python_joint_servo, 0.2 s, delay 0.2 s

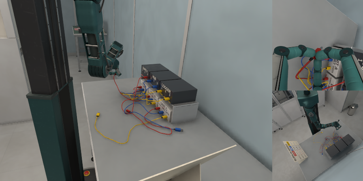R joints -81 6 102 31 -89 62, 108 449 145, 19 56 -81, 94 12 30, 6, tips 0 -14 136, 3 2 134, -14 8 136. Torso joints 827. Base. Camera 328 -772 596, -6 90 -42, 100 8 3
arm.servo_j([-1.415, 0.111, 1.772, 0.538, -1.561, 1.088])
arm.gripper.move(0.006)
arm.move_thumb(0.000, -0.014, 0.136)
arm.move_index(0.003, 0.002, 0.134)
arm.move_middle(-0.014, 0.008, 0.136)
torso.move(0.827)
base.move(0.000, 0.000, 0.000)

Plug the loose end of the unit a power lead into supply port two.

arm.servo_j([-1.394, 0.121, 1.785, 0.359, -1.392, 1.480])
arm.gripper.move(0.000)
arm.move_thumb(0.000, -0.005, 0.129)
arm.move_index(0.004, 0.003, 0.135)
arm.move_middle(-0.003, -0.002, 0.126)
